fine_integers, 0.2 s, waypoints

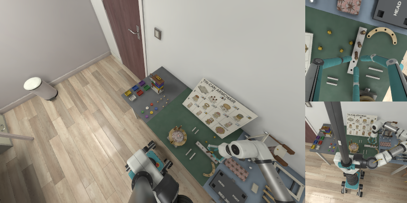R 449 -226 911, 0 0 -100, -96 26 0, 26, tips 0 -20 200, 17 9 199, -17 10 200. Base. Camera 114 37 1773, 30 33 -89, 74 -68 -1
44889,-22562,91118,-19064,24959,-21,2608,0,-1964,19990,1682,940,19947,-1681,970,19952,0,0,0

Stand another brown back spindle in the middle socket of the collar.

44877,-22557,90867,-19057,24959,-19,2597,0,-1969,19987,1695,937,19942,-1612,921,19952,8,-17,3
